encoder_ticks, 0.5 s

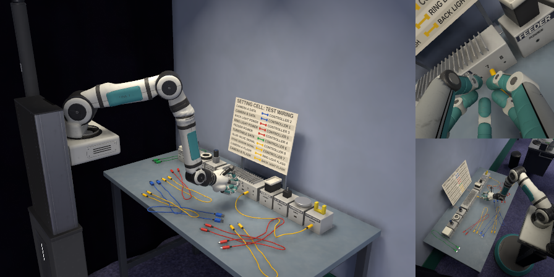R joints 33 70 101 145 57 5, 659 -245 920, 90 0 -44, -44 1 -90, 20, tips 0 -19 146, 17 -5 146, 11 14 147, -10 14 146, -17 -6 146. Torso joints 878. Base. Camera -465 -1454 1748, 59 73 -34, 78 -63 0
2421,2850,3197,3697,2692,2110,20,0,-19,146,17,-5,146,11,14,147,-10,14,146,-17,-6,146,878,0,0,2048

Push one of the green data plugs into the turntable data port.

2419,2850,3196,3697,2692,2110,21,0,-19,147,17,-5,147,11,15,147,-11,15,147,-17,-6,147,878,32,105,2048
